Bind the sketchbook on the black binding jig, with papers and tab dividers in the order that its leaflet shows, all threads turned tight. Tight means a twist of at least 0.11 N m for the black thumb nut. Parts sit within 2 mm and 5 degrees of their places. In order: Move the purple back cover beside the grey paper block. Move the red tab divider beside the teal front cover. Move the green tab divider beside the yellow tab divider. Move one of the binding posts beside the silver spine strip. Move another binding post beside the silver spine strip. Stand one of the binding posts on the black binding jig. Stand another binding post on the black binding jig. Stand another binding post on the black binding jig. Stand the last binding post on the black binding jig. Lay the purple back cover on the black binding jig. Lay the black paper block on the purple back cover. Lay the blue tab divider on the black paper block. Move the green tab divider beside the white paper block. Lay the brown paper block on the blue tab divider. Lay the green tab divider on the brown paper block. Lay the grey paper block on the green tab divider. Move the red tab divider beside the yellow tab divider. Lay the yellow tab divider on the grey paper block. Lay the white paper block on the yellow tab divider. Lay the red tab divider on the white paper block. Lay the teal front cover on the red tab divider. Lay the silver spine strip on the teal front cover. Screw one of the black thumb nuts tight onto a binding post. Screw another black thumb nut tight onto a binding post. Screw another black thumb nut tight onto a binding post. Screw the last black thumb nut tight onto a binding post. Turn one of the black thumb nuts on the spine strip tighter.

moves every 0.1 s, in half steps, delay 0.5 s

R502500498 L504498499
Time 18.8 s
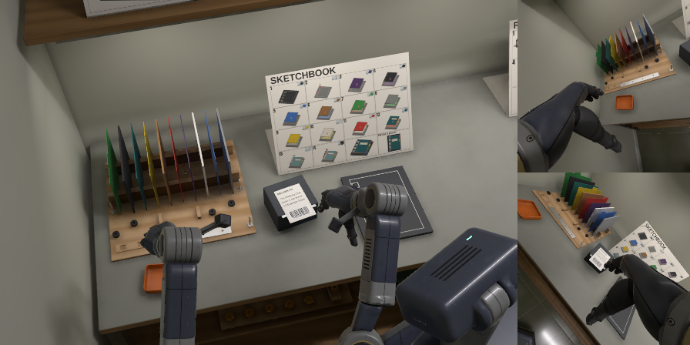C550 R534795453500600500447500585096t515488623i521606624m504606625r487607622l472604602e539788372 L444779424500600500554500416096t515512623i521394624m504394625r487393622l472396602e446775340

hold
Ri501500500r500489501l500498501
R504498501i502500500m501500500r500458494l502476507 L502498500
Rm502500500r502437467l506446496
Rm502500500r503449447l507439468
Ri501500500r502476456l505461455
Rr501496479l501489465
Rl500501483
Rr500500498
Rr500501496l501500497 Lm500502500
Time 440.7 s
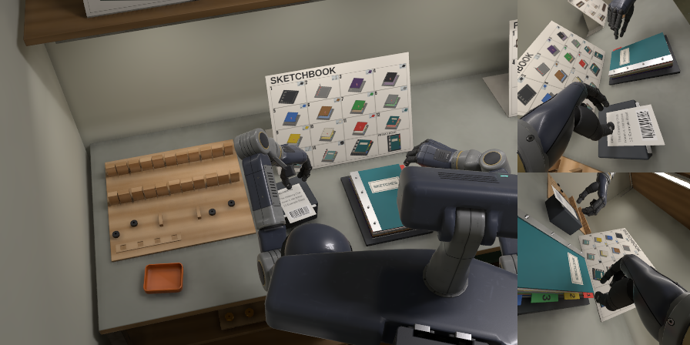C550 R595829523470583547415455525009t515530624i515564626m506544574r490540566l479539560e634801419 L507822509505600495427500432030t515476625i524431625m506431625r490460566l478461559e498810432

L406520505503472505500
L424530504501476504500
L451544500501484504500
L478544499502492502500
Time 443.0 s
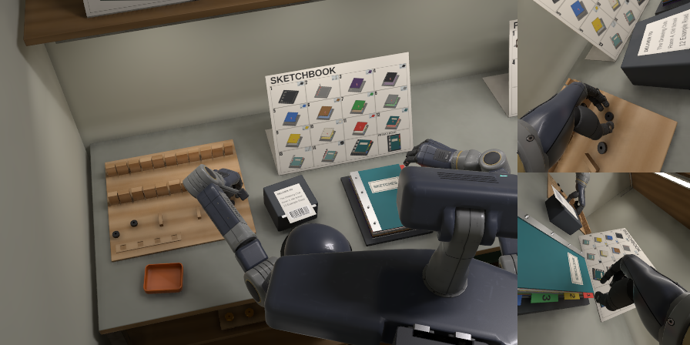C550 R595829523470583547415455525009t515530624i515564626m506544574r490540566l479539560e634801419 L467847511500600500460500408030t515476625i524431625m506431625r490460566l479461559e493812425

Li500510500m500505500
Lt500495500i500505500m500505500
Lt500495500i500505500m500505500
Lt500496500i500503500m500505500
Lt500498500i500501500m500501500
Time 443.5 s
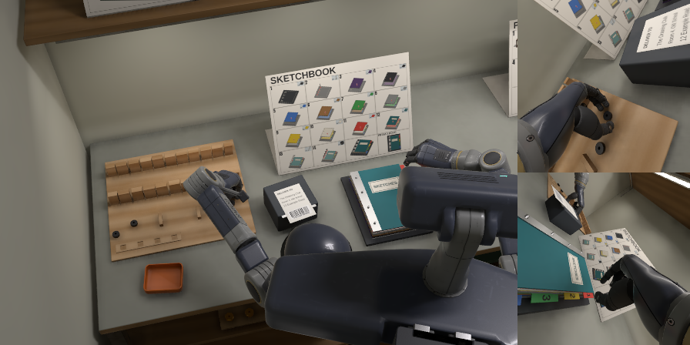C550 R595829523470583547415455525009t515530624i515564626m506544574r490540566l479539560e634801419 L467847512500600500460500408028t515475625i524432625m506432625r490460566l479461559e493812425

Lt500496498i500502499m500501499r500500499
Lt500491497i499504498m500502498r500500497l500500498
Lt501490497i499505498m500503498
Li499506499m500504499r500500497l501500497
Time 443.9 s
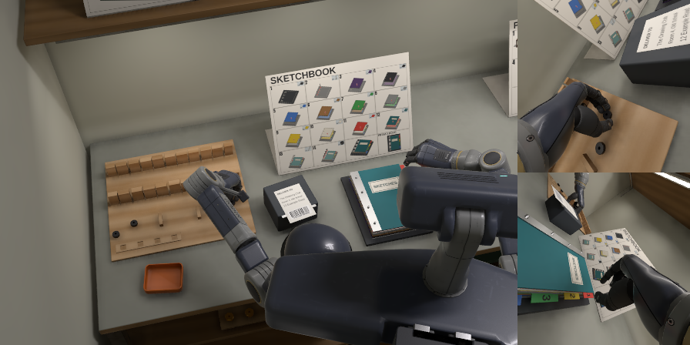C550 R595829523470583547415455525009t515530624i515564626m506544574r490540566l479539560e634801419 L467847512500600500460500408016t515469625i524439626m506438625r490460566l479461559e493812425

Lr500500497
Li499506498l501499498
Lr500500497l500500498
L502496498
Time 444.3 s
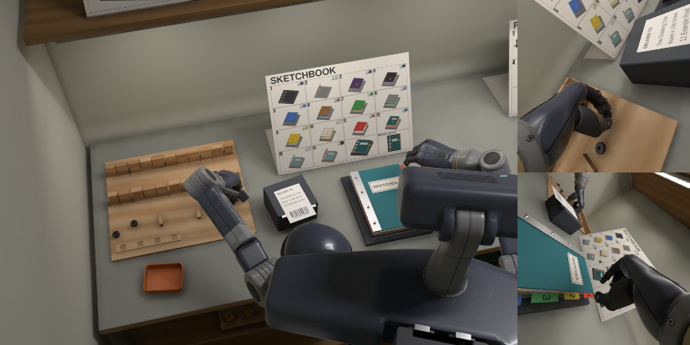C550 R595829523470583547415455525009t515530624i515564626m506544574r490540566l479539560e634801419 L467847512500600500460500408013t515467624i524439625m506439624r490460564l479460558e493812425

L502484498r500499497l500500498
L502468498
L500444498
L505424497r500499498l500499498
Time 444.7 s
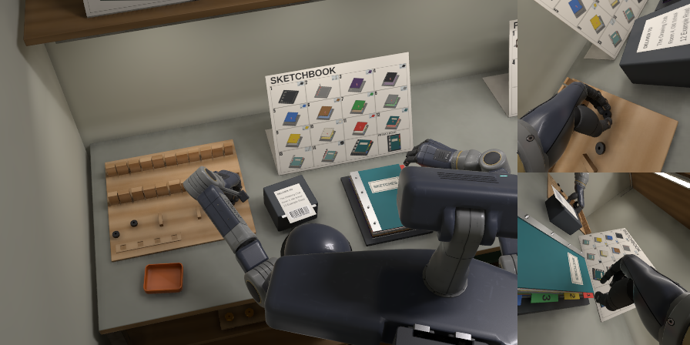C550 R595829523470583547415455525009t515530624i515564626m506544574r490540566l479539560e634801419 L467847512500600500460500408013t515467624i524439625m506440625r490460561l479460555e493812425

L520420499
L544424505
L569444509t502491497r499499499l500499499
L591464510t502490497m500504498e519504505
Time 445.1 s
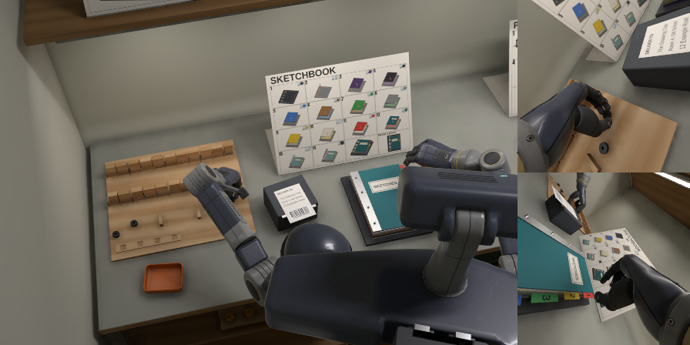C550 R595829523470583547415455525009t515530624i515564626m506544574r490540566l479539560e634801419 L467841512500600500460500408013t515467624i524439625m506440625r490459558l479460553e492811427

L601476512r500499499
L601480512i499506498
L601482512
L603486512
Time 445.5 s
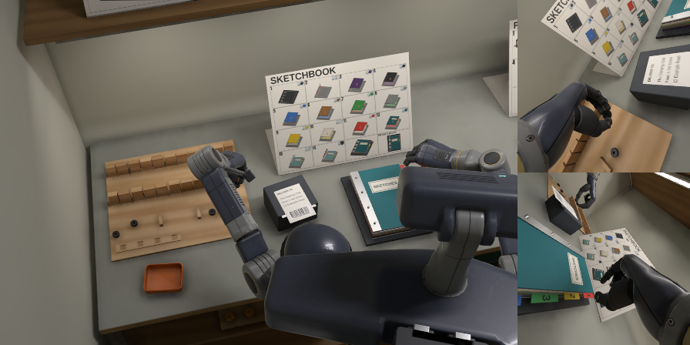C550 R595829523470583547415455525009t515530624i515564626m506544574r490540566l479539560e634801419 L476825513500600500460500408013t515467624i524439625m506440625r490458557l478459551e493810430

L605492513
L603498512
L601504514
L601506514
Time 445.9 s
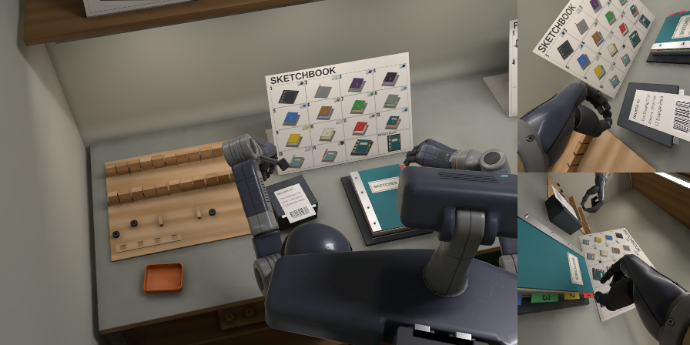C550 R595829523470583547415455525009t515530624i515564626m506544574r490540566l479539560e634801419 L498821516500600500460500408013t516467624i524439625m506440624r490457556l478458551e499811430

L603508512
L603510512
L601510512
L597512513
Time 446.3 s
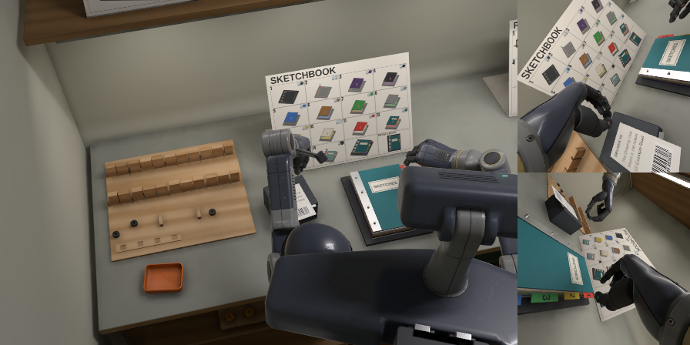C550 R595829523470583547415455525009t515530624i515564626m506544574r490540566l479539560e634801419 L521821519500600500460500408013t516467624i524439625m506440624r490457556l478458551e506811432

L579520511
L556528505
L528528500
L509526497
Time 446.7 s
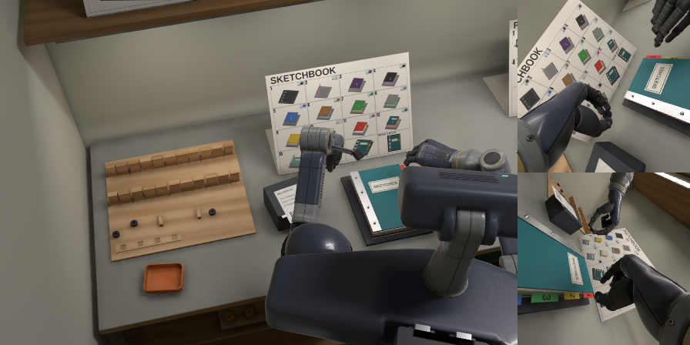C550 R595829523470583547415455525009t515530624i515564626m506544574r490540566l479539560e634801419 L544823522500600500460500408013t516467624i524439625m506440624r490457556l478458551e513810435

L498516498
L496506497500502500500
hold
hold
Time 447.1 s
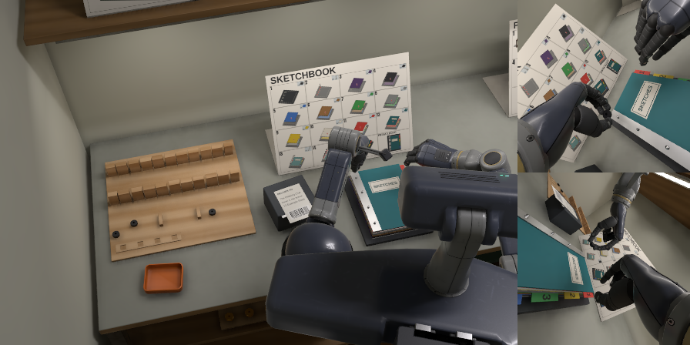C550 R595829523470583547415454525009t515530624i515564626m506544574r490540566l479539560e634801419 L557829524499600500460500408013t516467624i524439625m506440624r490457556l478458551e517810436

hold
L500506498
L499516496
L499520496
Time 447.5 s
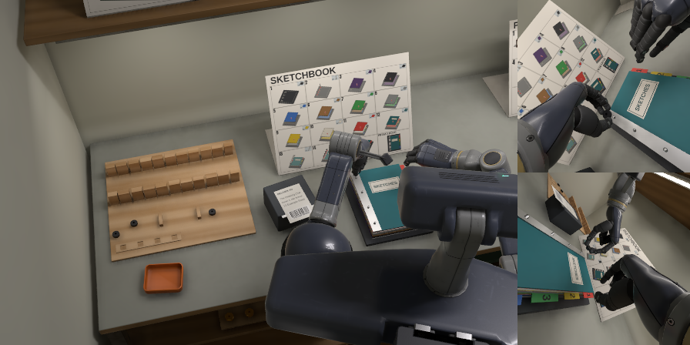C550 R595829523470583547415454525009t515530624i515564626m506544574r490540566l479539560e634801419 L556831524500600500460500409012t516467624i524439625m506440624r490457556l478458551e517810435

L499518496
L499510496
hold
L500498498
hold
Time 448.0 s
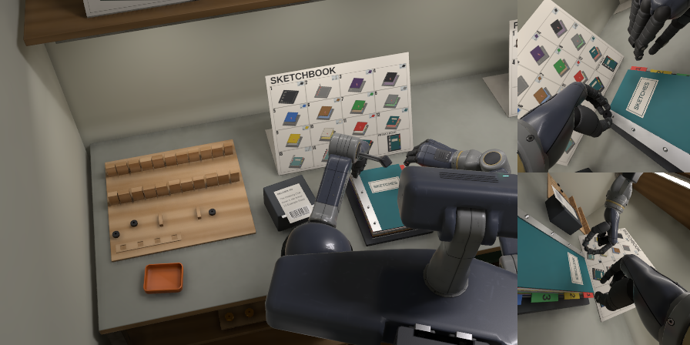C550 R595829523470583547415454525009t515530624i515564626m506544574r490540566l479539560e634801419 L556834524500600500460500409012t516467624i524439625m506440624r490457556l478458551e517811434

hold
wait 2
L498500498
L498502498
L498504498
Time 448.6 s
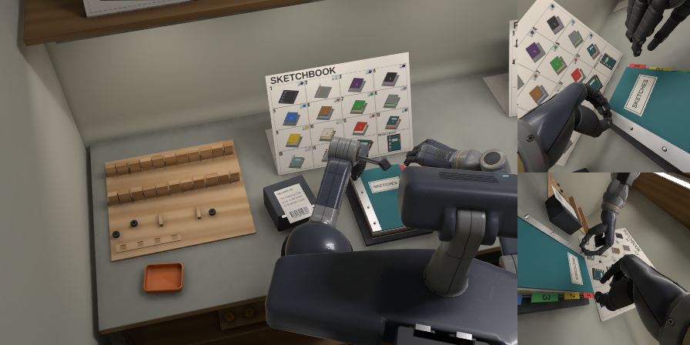C550 R595829523470583547415454525009t515530624i515564626m506544574r490540566l479539560e634801419 L556836524500600500460500409012t516467624i524439625m506440624r490457556l478458551e517812433

L500506498
L500506498
L500506498
hold
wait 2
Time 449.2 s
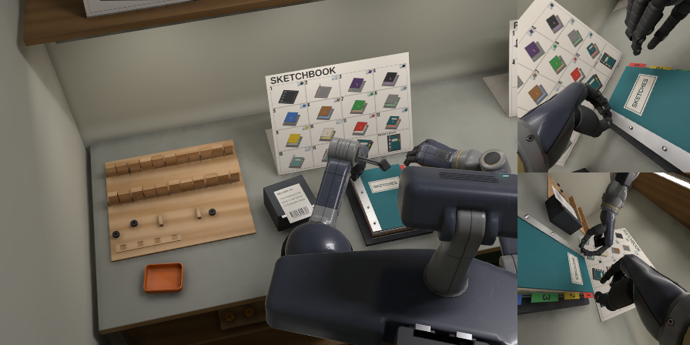C550 R595829523470583547415454525009t515530624i515564626m506544574r490540566l479539560e634801419 L556837524500600500460500409012t516467624i524439625m506440624r490457556l478458551e517812433

hold
hold
L500500498
L500498498
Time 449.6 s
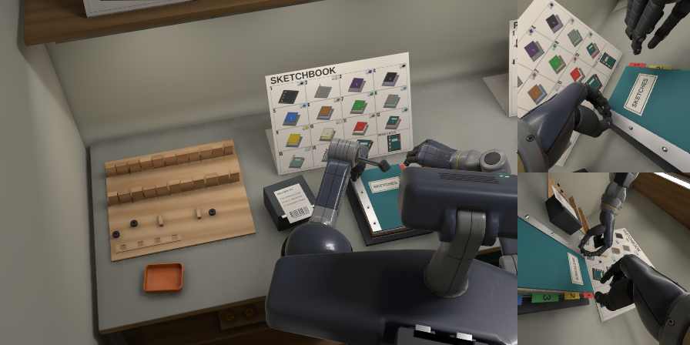C550 R595829523470583547415454525009t515530624i515564626m506544574r490540566l479539560e634801419 L556837524500600500460500409012t516467624i524440625m506440624r490457556l478458551e517812433

L500494498
L499492496
L499492496
hold
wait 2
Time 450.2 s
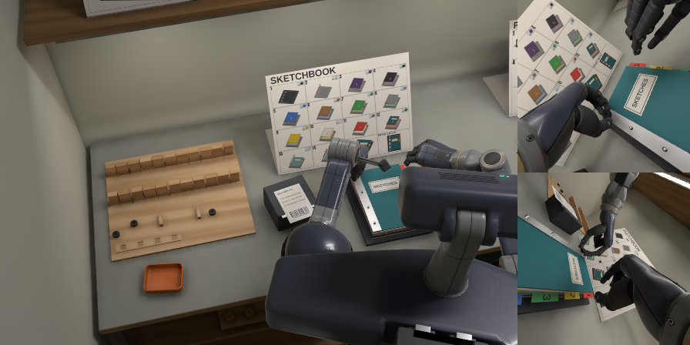C550 R595829523470583547415454525009t515530624i515564626m506544574r490540566l479539560e634801419 L556837524500600500460500409012t516467624i524440625m506440624r490457556l478458551e517812433

hold
hold
hold
L502500500
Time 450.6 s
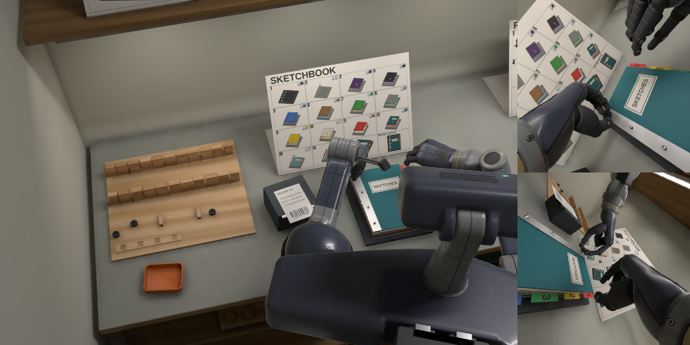C550 R595829523470583547415454525009t515530624i515564626m506544574r490540566l479539560e634801419 L556836524500600500460500409013t516467624i524440625m506440624r490457556l478458551e517812433

L502502500
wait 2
L500502498
L500504498
L500506498
L500506498
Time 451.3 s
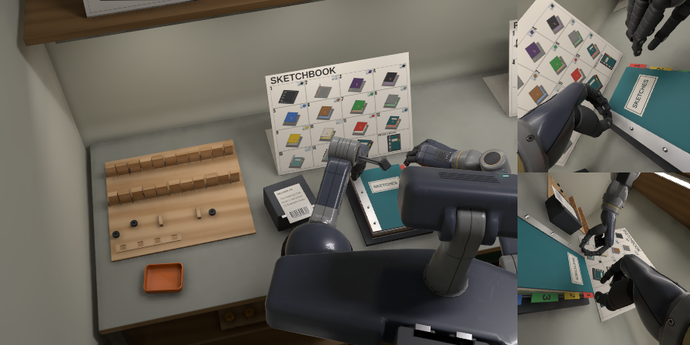C550 R595829523470583547415454525009t515530624i515564626m506544574r490540566l479539560e634801419 L556836524500600500460500409013t516467624i524440625m506440624r490457556l478458551e517812433

hold
hold
hold
hold
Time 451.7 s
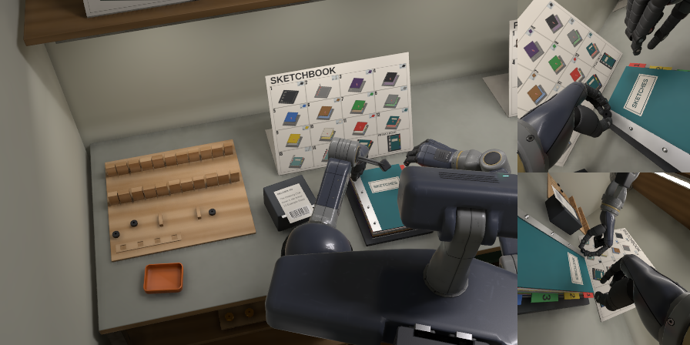C550 R595829523470583547415454525009t515530624i515564626m506544574r490540566l479539560e634801419 L556837524500600500460500409013t516467624i524440625m506440624r490457556l478458551e517812433

hold
L498500498500510500500
L498500498500528500500
L498500498500554500500
L501502496500578500500
L498500498500590500500
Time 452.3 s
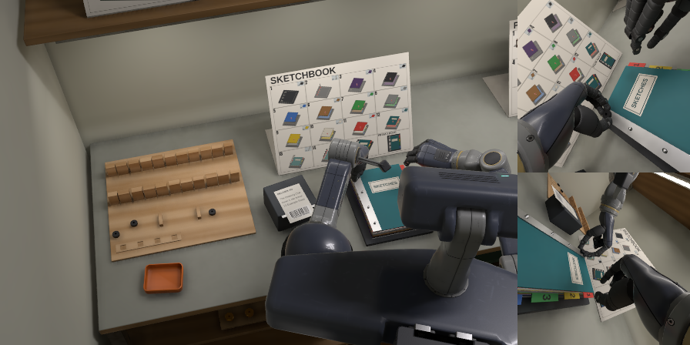C550 R595829523470583547415454525009t515530624i515564626m506544574r490540566l479539560e634801419 L556837524500600500460500409013t516467624i524440625m506440624r490457556l478458551e517812433

L498500498500592500500i499507498m500502499
L498500498500592500500
L498500498500586500500
L499500496498554498500
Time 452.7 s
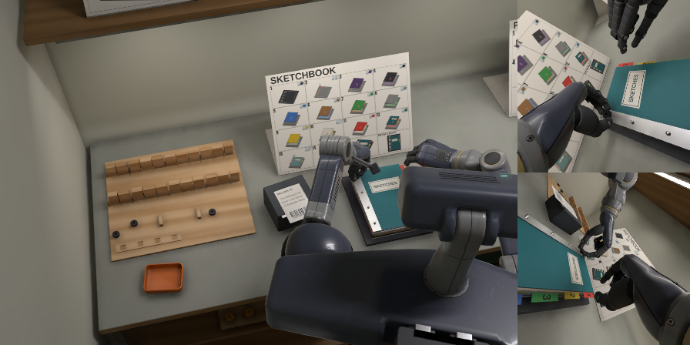C550 R595829523470583547415454525009t515530624i515564626m506544574r490540566l479539560e634801419 L556837524499600500428500430012t516467624i524439625m506440624r490457556l478458551e514809438

hold
L501500496500504500500
hold
hold
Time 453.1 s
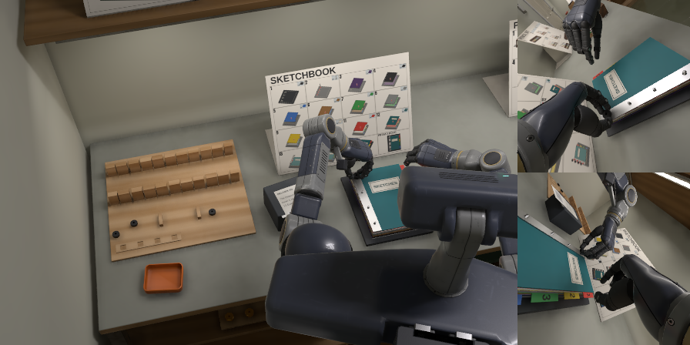C550 R595829523470583547415454525009t515530624i515564626m506544574r490540566l479539560e634801419 L556837524499600501400499491012t516467624i524439625m506440624r490457556l478458551e513796451

L500502498500494502500t500493499i499505499
L500504500500482502500t500498500i499502500m500501500
L500504500500450500500t500501500i500499500m500499500
L500504498500418500500t500502500i500498500m500498500
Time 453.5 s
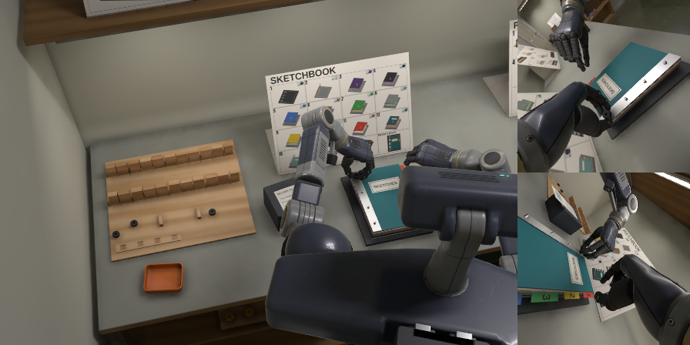C550 R595829523470583547415454525009t515530624i515564626m506544574r490540566l479539560e634801419 L556837524500600500400500500012t516467624i524439625m506440624r490457556l478458551e513793454

L501502496502404500500i500497500m500497500
L500498498502400500500t501501500i500498500
L502496498502398500500
L502496498502398500500
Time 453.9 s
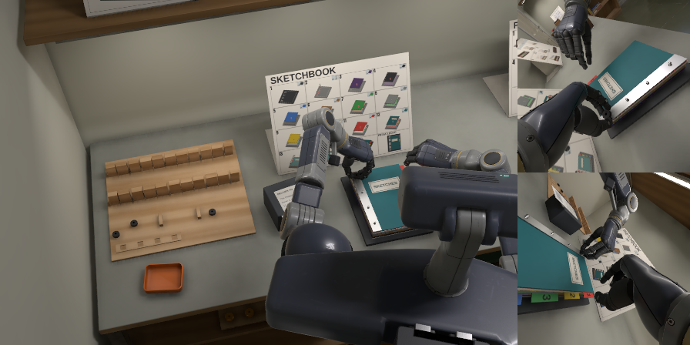C550 R595829523470583547415454525009t515530624i515564626m506544574r490540566l479539560e634801419 L556838524499600500402499482014t515468624i524439625m506439624r490457556l478458551e513798450

L502496498502398500500t500501500i500499500r500500503l500501503
L502498498502398500500t500501500
L504498499502398500500m500499500l501501503
L504498499502398500500t509498500i498502499r500501502l500500501e546476530
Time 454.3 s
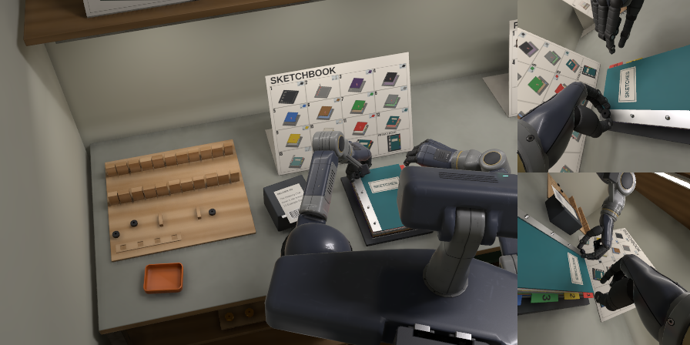C550 R595829523470583547415454525009t515530624i515564626m506544574r490540566l479539560e634801419 L556838524499600499440499420018t516470624i524436625m506437624r490457556l478458551e515810436

L502498500500396500500t514498501i497503499l500501501
L502498500500394500500t519498502
L498502498500394502500t517499501i497501500m500501501
L495502493498400502500t505500500l501500500
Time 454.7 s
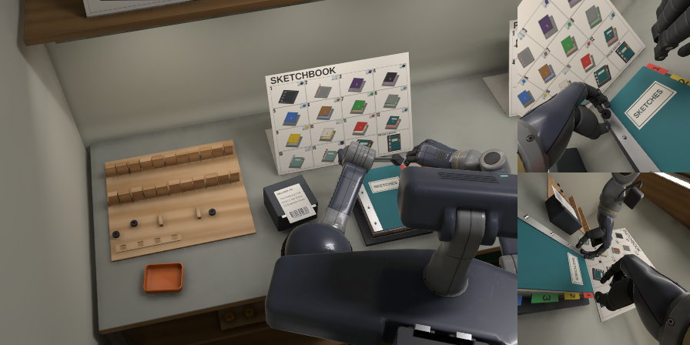C550 R595829523470583547415455525009t515530624i515564626m506544574r490540566l479539560e634801419 L557838524500600500512500401022t503472623i526433626m506436624r490457559l478459554e523812433

L499500492498436502500t499501500
L499502492498476502500t495501500i501499500
Lt496501500m500502499
Lm500502499
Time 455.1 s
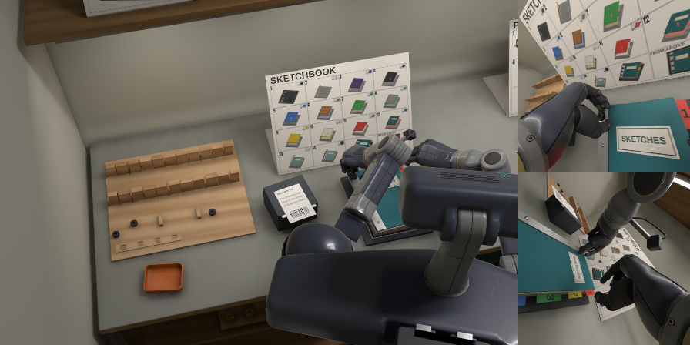C550 R596829523470583547415454525009t515530624i515564626m506544574r490540566l479539560e634801419 L557838525500600501578501437019t518470624i524437625m506434625r490459560l478460554e535802442

Li501499500m500502499
Lt499496500i500503500m500505500r500501506l500501505
L500496498500504498500m500504501
L500496498500508498500i500504501
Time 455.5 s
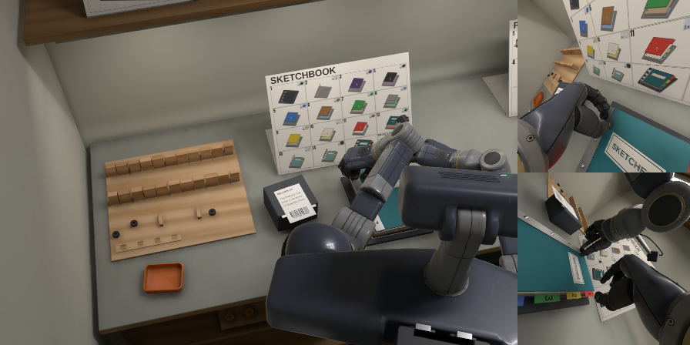C550 R595829523470583547415454525009t515530624i515564626m506544574r490540566l479539560e634801419 L557838525499600501593501462020t517470624i523436625m506435625r490459560l479460554e541795446

L498498498500514500500t499500500i500499500m500501500
L498500498500518500500t500495498i499501499m500503498r500500499
L500500498500526500500t500490497i499503498m499505497r500500497l501500497
L500498498500540500500t501488496i499505498m499506497
